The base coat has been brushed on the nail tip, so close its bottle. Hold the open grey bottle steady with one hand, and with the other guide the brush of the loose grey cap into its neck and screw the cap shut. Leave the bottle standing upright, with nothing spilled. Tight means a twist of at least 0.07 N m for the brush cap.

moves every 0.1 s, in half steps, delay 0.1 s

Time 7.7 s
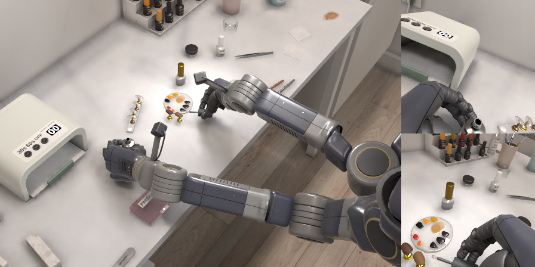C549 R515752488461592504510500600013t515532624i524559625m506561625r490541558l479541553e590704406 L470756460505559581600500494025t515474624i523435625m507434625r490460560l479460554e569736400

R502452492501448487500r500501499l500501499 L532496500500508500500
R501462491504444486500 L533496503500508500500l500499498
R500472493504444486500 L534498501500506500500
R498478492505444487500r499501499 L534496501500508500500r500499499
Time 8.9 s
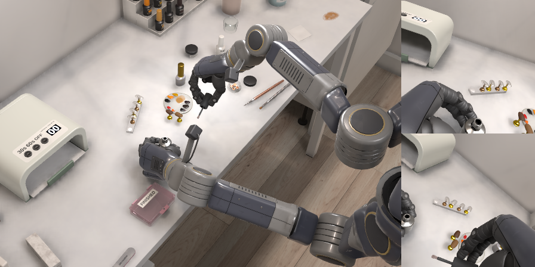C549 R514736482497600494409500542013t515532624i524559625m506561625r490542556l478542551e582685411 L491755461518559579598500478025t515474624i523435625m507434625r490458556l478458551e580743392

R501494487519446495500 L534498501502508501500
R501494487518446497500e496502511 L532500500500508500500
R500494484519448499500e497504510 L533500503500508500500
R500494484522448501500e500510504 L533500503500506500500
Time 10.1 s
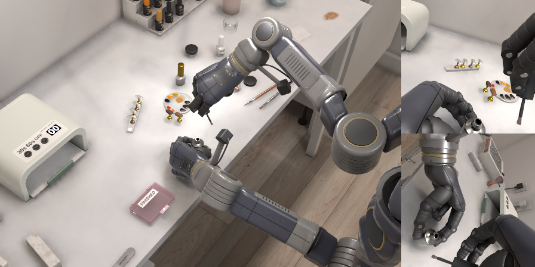C549 R513734473469590530429500429013t515532624i524559625m506561625r490542556l478542551e582693413 L510757462528559576594500466025t515474624i523435625m507434625r490458556l478458551e588748380

R507502488516450521500e496514519 L513502501500504500500
R508504491513450521500 L510502499
R508502491511450525500 L505502499
R508504491508450526500
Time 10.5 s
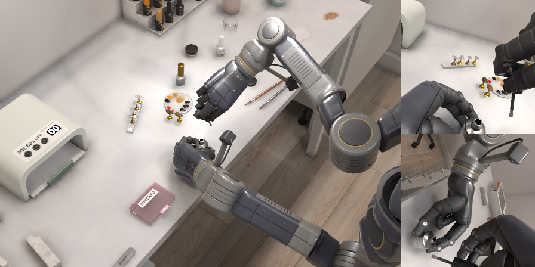C549 R513734470445580523462500408013t515532624i524559625m506561625r490542556l478542551e582697417 L512757462529559575593500464025t515474624i524435625m507434625r490457556l478458551e588748378

R505504491506450526500 L502502501
R505504491505450528500e491514548 L502502501
R507504492503450527500 L503502499
R506504494498450527500e499530562
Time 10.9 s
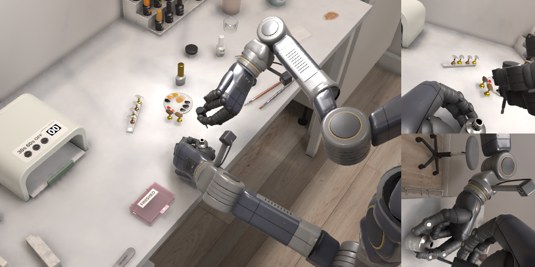C549 R514735467424565501499500400013t515532624i524559625m506561625r490542556l478542551e581701425 L512758462529559575593500464025t516474624i524435625m507434625r490457556l478458551e588748378

R503504495497456526500m500491496r500501499e505540563
R503502499498468520500e515548557
R501502498496474514500e533568563
R501504494495474513500e539566569
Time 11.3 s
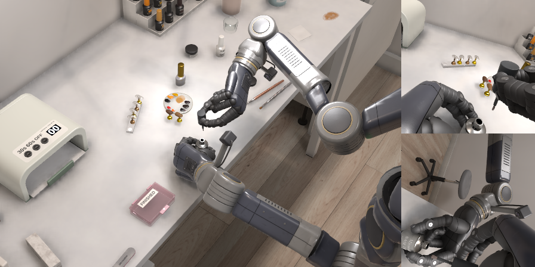C549 R514735466418552476529501404013t515532624i524559625m507561625r490543556l478542551e582710437 L512758462529559575593500464025t516474624i524435625m507434625r490457556l478458551e588748378

R504506493494474515500e534548568
R503504495491474516500e525526565
R502502497494482510500
hold
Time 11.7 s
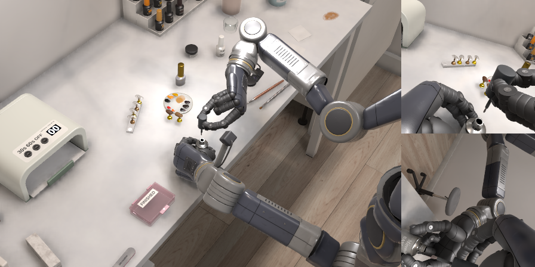C549 R514736464420542457547500412013t515532624i524559625m507561625r490543556l478542551e589721452 L512758462529559575593500464025t516474624i524435625m507434625r490457556l478458551e588748378

hold
hold
hold
hold
R504504498494500499500e506504510
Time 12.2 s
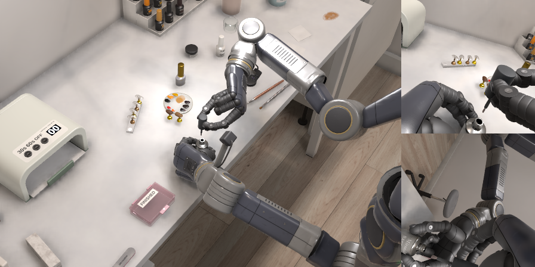C549 R514736464420542456548500412013t515532624i524559625m507561625r490543556l478542551e589720453 L512758462529559575593500464025t516474624i524435625m507434625r490457556l478458551e588748378

R506508497490500497500e509508512
R507508500494500499500e506506510
R504508500497500501500e507506508
R503508499e507506508
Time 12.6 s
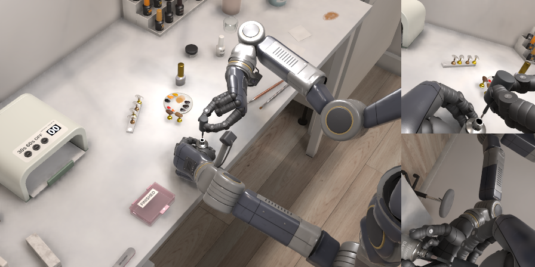C549 R515737464421541455548496412013t515532624i524559625m507561625r490543556l478542551e591722455 L512758462529559575593500464025t516474624i524435625m507434625r490457556l478458551e588748378

R501510498e507506508
R501512498e507508511
R501516498e507508511
R503522499e508508509
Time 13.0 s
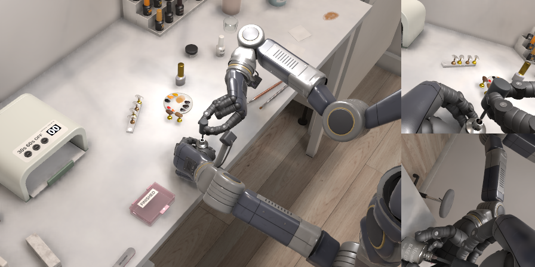C549 R515740463421540454548495412013t515532624i524559625m507561625r490543556l478542551e592724456 L512758462529559575593500464025t516474624i524435625m507434625r490457556l478458551e588748378

R503524499e510508510
R501522498e510508510
R501520498e508506509
R503514499e506504510
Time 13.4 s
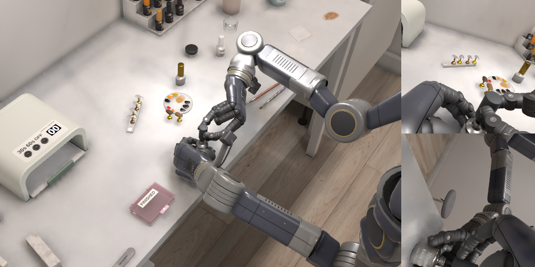C549 R515745463421540454548495412013t515532624i524559625m507561625r490543556l478542551e595726458 L512758462529559575593500464025t516474624i524435625m507434625r490457556l478458551e588748378

R502506501e506502510
R502502501e503502511
R502502501e503500511
R500502500e504502509
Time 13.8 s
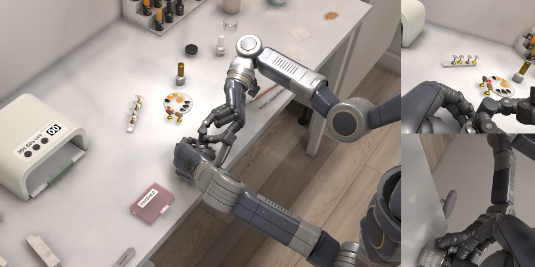C549 R515747464421540454548495412013t515532624i524559625m507561625r490543556l478542551e596727460 L512758462529559575593500464025t516474624i524435625m507434625r490457556l478458551e588748378

R501504498e505502507
Re501502505
hold
hold
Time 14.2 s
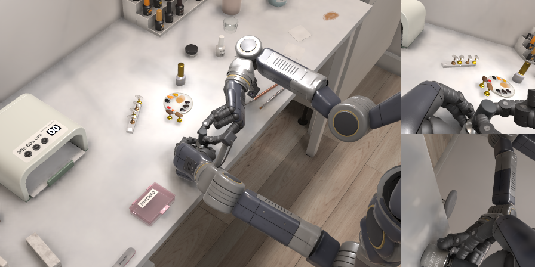C549 R515748464421540454548495412013t515532624i524559625m507561625r490543556l478542551e597727461 L512758462529559575593500464025t516474624i524435625m507434625r490457556l478458551e588748378

hold
Ri498490497m499490495
hold
hold
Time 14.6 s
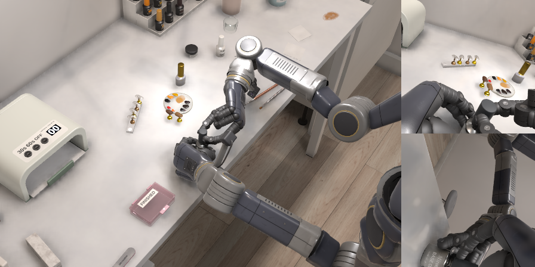C549 R515748464421540454548495412013t515532624i525558625m507561625r490543556l478542551e597727461 L512758462529559575593500464025t516474624i524435625m507434625r490457556l478458551e588748378

R502498497
hold
hold
hold
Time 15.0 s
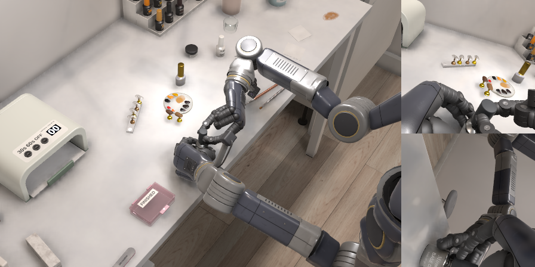C549 R515748463421540454548496412013t515532624i525558626m506561624r490543556l478542551e597728461 L512758462529559575593500464025t516474624i524435625m507434625r490457556l478458551e588748378

R503504499
R503506499
R501504498500506500500e513512501
R502502497500514500500e523524492
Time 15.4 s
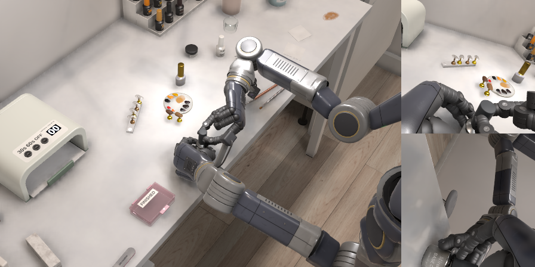C549 R515749463421540454548496412013t515532624i525558626m506561624r490543556l478542551e597728461 L512758462529559575593500464025t516474624i524435625m507434625r490457556l478458551e588748378

R503502495500522500500
R504502493500528500500
R504502493498530499500
R504502493498530499500
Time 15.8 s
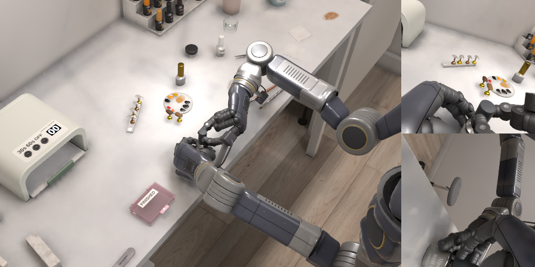C549 R515749463414540467534496406013t515532624i525558626m506561624r490543556l478542551e604734456 L512758462529559575593500464025t516474624i524435625m507434625r490457556l478458551e588748378

R502502492500528500500
R501502494500524500500
R502502497500514500500
Rt504520493m499491496
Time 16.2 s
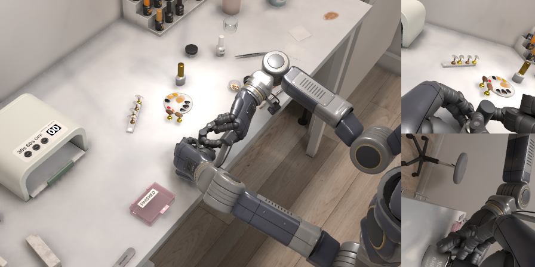C549 R515749463410540485514495401013t514532624i525558626m506561624r490543556l478542551e611740449 L512758462529559575593500464025t516474624i524435625m507434625r490457556l478458551e588748378

hold
hold
Rt502510497i499495498m500496498
R503500499t499500500i500499500m501500500
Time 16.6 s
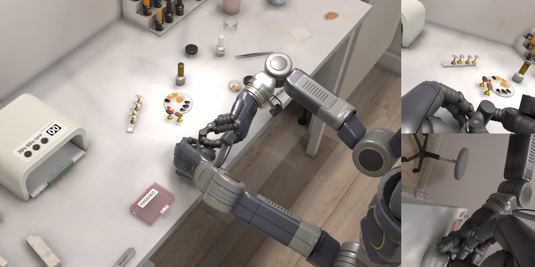C549 R515749463409540487512495401013t515532624i525558626m505561624r490543556l478542551e612741448 L512758462529559575593500464025t516474624i524435625m507434625r490457556l478458551e588748378

R503498499500498500500t500499500i500502500m500501500
R500498500501498498500t500498500i500503500m500503500
R498494499501506487500t500497500i500504500m500504500
R498490496502512473500t500493500i500510500m500507500r500499502l500499501
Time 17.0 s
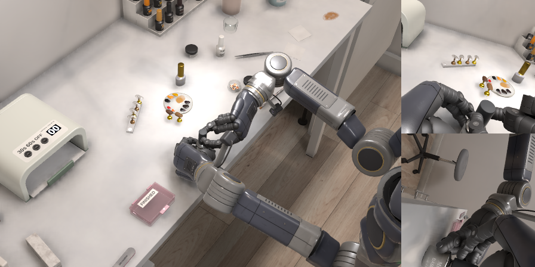C549 R515749463410541486513495401017t514529624i525560626m506563625r490543556l478542551e612741449 L512758462529559575593500464025t516474624i524435625m507434625r490457556l478458551e588748378

R498486496501514466500t501495500r500497503l501498505
R497486498501516466500i499506500r500499505l500499503
R497490498500516468500t501500500r500499503l501498504
R495490497498516467500r500501505l501498503
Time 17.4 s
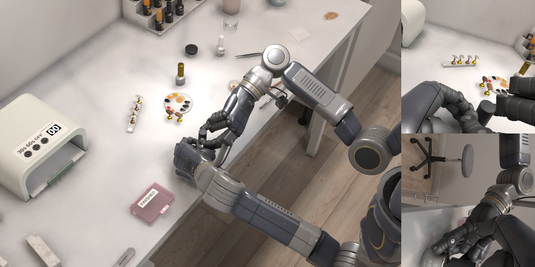C549 R515747463421561496501495400030t515524624i524569626m506569625r490541559l478540554e608739448 L512758462529559575593500464025t516474624i524435625m507434625r490457556l478458551e588748378

R495490497498516467500r500499505
R495490497497514468500r500499505l500500502
R497492498496514467500r500500502
R496492500496514467500r500500501l500500501
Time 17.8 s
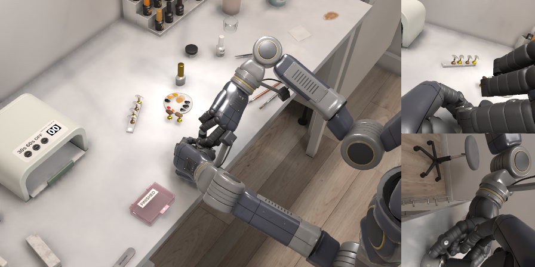C549 R514746462439579503488495401030t515524624i524569626m506569625r490540565l479538558e602735449 L512758462529559575593500464025t516474624i524435625m507434625r490457556l478458551e588748378

R496492500496514467500l500500502
R496494500496514467500
R494494499496514467500
R494494499493514468500
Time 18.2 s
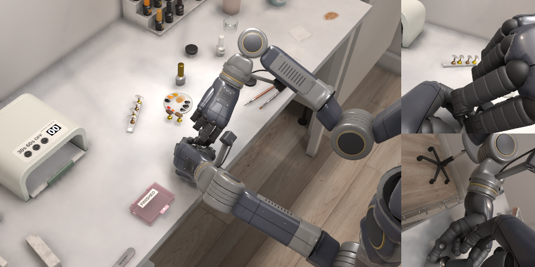C549 R513745463461592506476496403030t515524624i524569626m506569625r490540566l478539560e595728451 L512758462529559575593500464025t516474624i524435625m507434625r490457556l478458551e588748378

R496496500493514468500
R497500501493514468500
R496500502490514469500
R495500501491512472500
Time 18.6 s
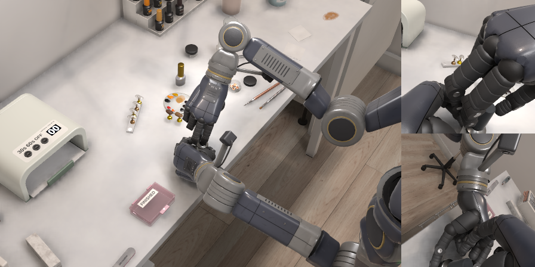C549 R513745463486599504465499406030t515524624i524569626m506569625r490540566l478539560e589720454 L512758462529559575593500464025t516474624i524435625m507434625r490457556l478458551e588748378

R498500499494506483500
R503500499499502495500
R503498499
hold
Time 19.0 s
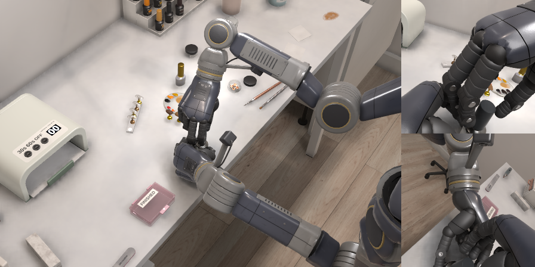C549 R513745463501600500460500409030t515524624i524569626m506569625r490540566l478539560e585714456 L512758462529559575593500464025t516474624i524435625m507434625r490457556l478458551e588748378

Rt500504500i500495500m501497501 Lt502479494i498510497m499510496
Rt500505500i500494500m501496501 Lt503477493i498511497m499511496
R503500499500502500500i500494499m500496500 Lt503475492i498513496m499513495
Rt500504500i500493500m500494500
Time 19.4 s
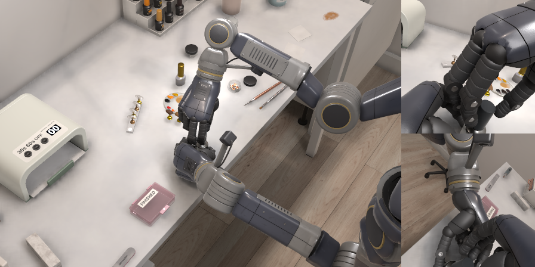C549 R513745463501600500460500409025t515527624i524566626m507567626r490540566l478539560e585714456 L512758462529559575593500464024t516474624i524435625m507434625r490457556l478458551e588748378

Rt500504500m500494500 Lt502475492
Rt500504500i500495500m500495500
R503498499499502502500t500504500i500494500m500494500
R503498499499504502500t500501499i500498499m500498499
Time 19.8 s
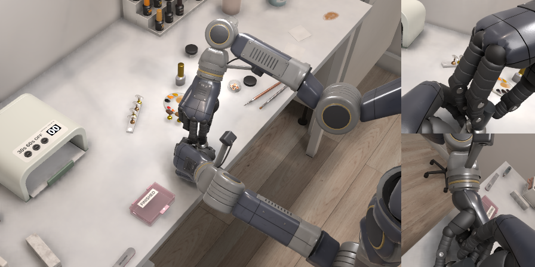C549 R513745463501600500459500409015t515531625i524559626m507561626r490540566l478539560e585714456 L512758462529559575593500464024t516474624i525435625m506434625r490457556l478458551e588748378

R501500498500506500500t501510497i499495498m499495497r500500499l501501499
R502500501500516500500t502520493i498491496m499491495r500500497l501500497e504508486
R502498501500530500500t503526490i497488495m499488494
R501498498500546500500r500500497l501500497
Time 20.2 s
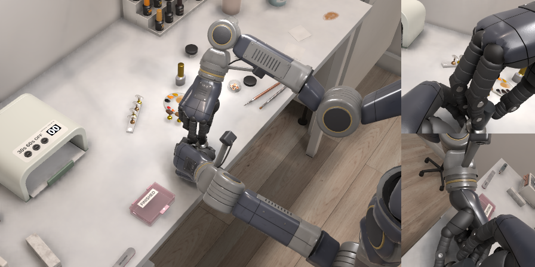C549 R513746463500600499453500412012t515532624i524557625m506560625r490540565l479539559e586716454 L512758462529559575593500464024t517474624i525435625m506434625r490457556l478458551e588748378

R501498498500558500500r500500497l501501497
R503498499503570499500t502520493i498489496m500489495
R503498499503578499500t502516495i499491497m500491497r500500497l500500498
R503498499500580500500t502518494i498491497m500491496r500501497l500500498
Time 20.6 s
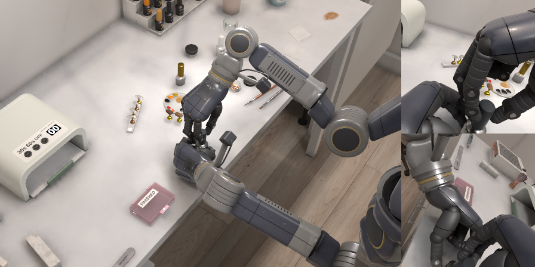C549 R513746463501600500420500440010t515533624i524557625m506560625r490540561l479540555e592725447 L512758462529559575593500464024t517474624i525435625m506434625r490457556l478458551e588748378

R503500499500580500500t502520493i498490496m499489495l500500498
R500500500500580500500t502522492i497489496r500501498l500501498e523520456
R501498498500580500500r500501498
R503500499500580500500l500501499
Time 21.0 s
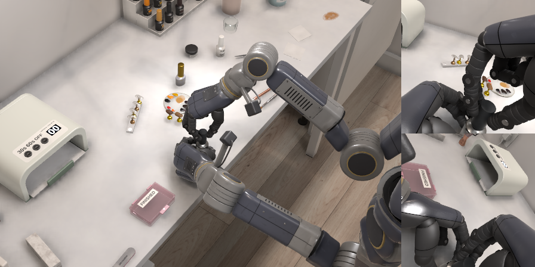C549 R513746463500600500400500498010t515533624i524557625m506560625r490541558l479540553e599732437 L512758462529559575593500464024t517474624i525435625m506434625r490457556l478458551e588748378

R502500501501580498500
R502498501501582498500t503521492r499501499l500501499
R503498499500582500500
R503500499500582500500 Lt501474492m499512496
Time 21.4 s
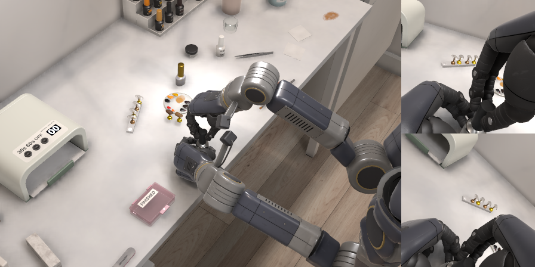C549 R513746462500600500417501556010t515533624i523557626m506560625r490542557l478541552e600732430 L512758462529559575593500464024t517474624i525435625m506434625r490457556l478458551e588748378

R502498501501582498500t502518494i498490496m500490496r500501499
R502498501501580498500t502520493i498489496m500489495
R503498499500578500500t502516494i498491496m500491496
R503498499500564500500
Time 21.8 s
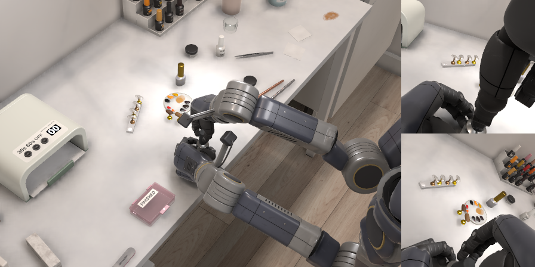C549 R513746462501600500465500594011t515533624i523557625m506560625r490543556l478542551e594724426 L512758462529559575593500464024t516474624i525436625m506435625r490457556l478458551e588748378

R503498499500546500500
R503498499500524500500t502518494i499490497
Rt502520493i498489496m500489495
Rt502522492i498488496m500488495
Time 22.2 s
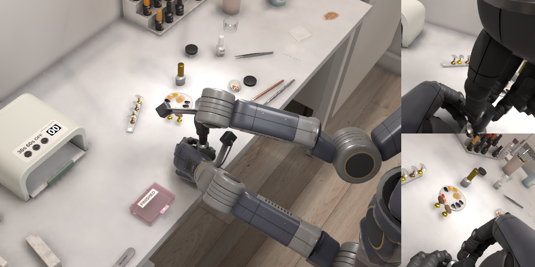C549 R513746462500600500501500600011t515533624i524558625m506560625r490543556l478542551e588716426 L512758462529559575593500464024t516475625i524436625m506435625r490457556l478458551e588748378

Rt502524491i497487495m499488494
Rt502518494i498490497m499491496
Rt500506499i499497499m500497499
R502498501500496500500t500499500i500501500m501501500
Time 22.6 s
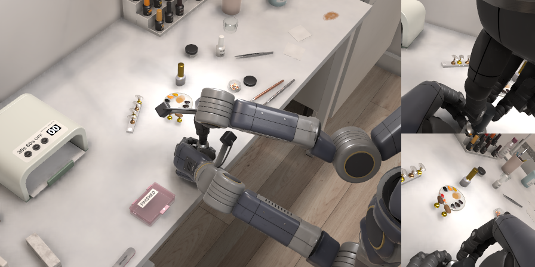C549 R513746462500600500501500600010t515533624i524557625m506560625r490543556l478542551e588716426 L512758462529559575593500464024t516475625i524436625m506435625r490457556l478458551e588748378

R503498502500492500500t500498500i500502500m501502500
R504498500500488500500t500497500i500503500m500503500 Lt501473491i498511497m500510496
R503498499500478500500t500496500i500504500m500504500
R502498501499462502500t500493500i500510499m500507500r500498504l500498504e522526494
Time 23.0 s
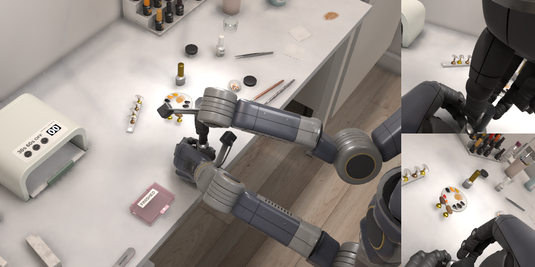C549 R513746462501600500495500600016t515530624i524560626m507562625r490543556l478542551e589718426 L512758462529559575593500464024t516475625i524436625m506435625r490457556l478458551e588748378

R502500501499442502500t500495500r500499504l500499503
R503500499500426500500i500506500r500498507l501498506
R503498499500416500500
R502498501500412500500r500500504l500500503
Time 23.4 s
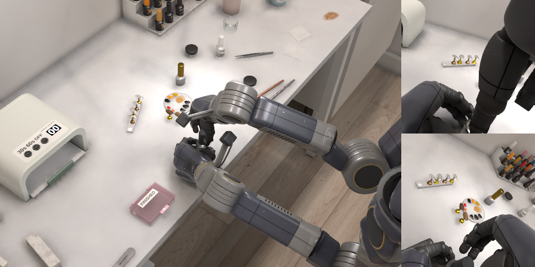C549 R513746462501600500455501589030t515524624i524569625m507569625r490541560l478540555e596726426 L512758462529559575593500464024t516474624i524435625m507435625r490457556l478458551e588748378

R502500501500410500500r500500502l500500502
R502500501499410502500r500500502l500500502
R502498501499410502500
R502498501500410500500r500500502
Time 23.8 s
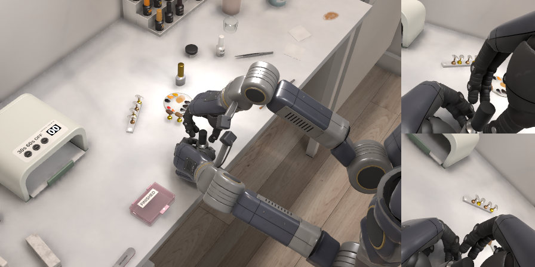C549 R513746462500600500409501541030t515524624i524570626m507569626r490541564l478539559e601732432 L512758462529559575593500464024t516474624i524435625m507435625r490457556l478458551e588748378

R502500501500408500500e476484537
R503500499500408500500
R501500498500410500500
R500498500497410501500
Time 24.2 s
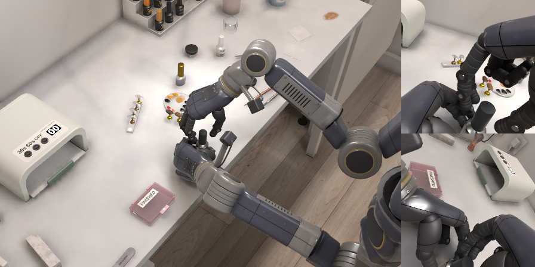C549 R513746463501600500404501473030t515524624i524570626m507569626r490541566l478539559e596729440 L512758462529559575593500464024t516474624i524435625m507435625r490457556l478458551e588748378

R503498499497412501500
R503498499500420500500
R502498501500436500500
R502498501499454502500
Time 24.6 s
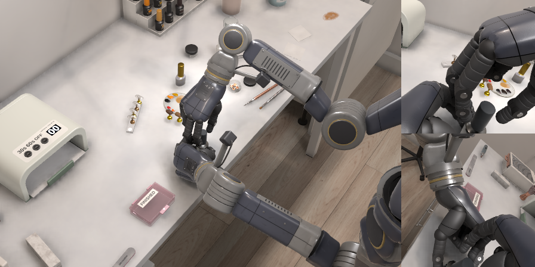C549 R513746462501600500441500419030t515524624i524570626m507569626r490541566l478539559e588719452 L512758462529559575593500464024t516474624i524435625m507435625r490457556l478458551e588748378

R503500499499476502500
hold
hold
Rt500504500i499495500m500495500
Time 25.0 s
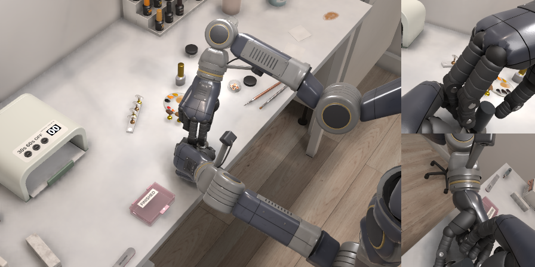C549 R513746462500600499460499408030t515524624i524570626m507569626r490541566l478539559e585714456 L512758462529559575593500464024t516474624i524435625m507434625r490457556l478458551e588748378

Rt500505500i499494500
R502498501500502500500i500494500m500494500
Rt500504500i500494500m500494500
Rt500504500i500494500m500494500
